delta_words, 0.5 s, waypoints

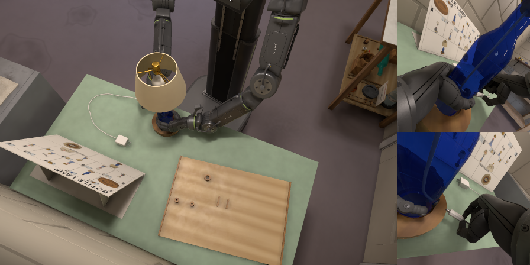R -187 1078 579, 1 100 -1, -77 0 -64, 0, tips 14 30 90, 16 45 92, 5 38 52, -9 36 47, -18 35 42. L -129 1060 525, -74 19 65, 66 0 75, 41, tips 12 -11 103, 17 -64 104, 4 -65 105, -11 -69 102, -23 -79 90. Base. Camera 1126, 2 92 39, 100 -2 0

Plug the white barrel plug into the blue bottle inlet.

R right 12 down 1 near 13 tipnear 1 cw 1 tipright 1 open 1t502507497i501494496r500500500l500500500 L right 0 close 15t502464490i499520496m499511497r501507499l500500500
